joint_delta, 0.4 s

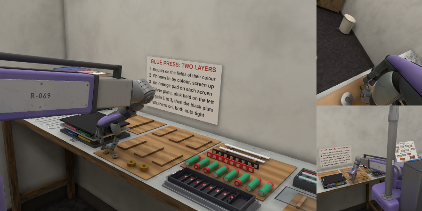R joints -9 80 126 36 -95 -112, 569 190 835, -2 3 -100, -50 87 4, 16, tips 15 31 122, 23 61 122, 6 63 123, -8 28 67, -17 31 58. Torso joints 633. Base. Camera 0 -559 1237, 71 65 -27, 68 -74 2

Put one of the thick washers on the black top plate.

R471541503515510575485t500506498i500497500m500497499r500501498l500500502 B500500500
